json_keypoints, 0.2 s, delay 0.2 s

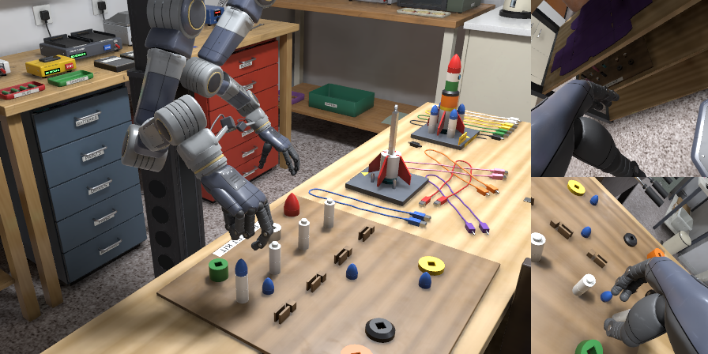R 373 -503 903, 0 1 -100, 99 -12 0, 32, tips 15 24 124, 24 70 125, 6 70 125, -10 40 66, -21 39 59. L 124 254 651, 0 0 -100, -100 0 0, 96, tips 15 12 123, 21 -106 124, 4 -106 125, -13 -107 122, -28 -104 102. Base. Camera 724 -1224 1428, -36 82 -45, 92 39 -1
{"right": {"points": [372.6, -504.5, 1022.9, 346.9, -500.3, 902.9, 398.1, -506.3, 902.8], "thumb": [14.7, 23.6, 124.4], "index": [23.6, 70.4, 125.4], "middle": [6.2, 70.0, 125.2], "ring": [-9.9, 40.0, 65.6], "little": [-21.1, 38.6, 59.2]}, "left": {"points": [124.6, 253.2, 770.7, 66.5, 253.8, 650.8, 182.5, 253.3, 650.6], "thumb": [15.1, 12.0, 123.1], "index": [21.1, -105.7, 124.2], "middle": [4.0, -106.2, 125.3], "ring": [-12.6, -106.9, 121.5], "little": [-28.2, -104.4, 102.2]}, "base": [0.0, 0.0, 0.000]}

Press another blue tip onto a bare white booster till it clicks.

{"right": {"points": [397.4, -520.7, 1000.8, 371.7, -525.1, 880.9, 422.2, -515.8, 880.7], "thumb": [14.3, 23.3, 124.4], "index": [23.6, 70.8, 125.4], "middle": [6.1, 69.9, 125.1], "ring": [-9.9, 40.0, 65.8], "little": [-21.2, 38.8, 58.8]}, "left": {"points": [124.7, 253.6, 770.4, 66.5, 254.1, 650.5, 182.5, 253.6, 650.3]}, "base": [0.0, -0.1, 0.000]}
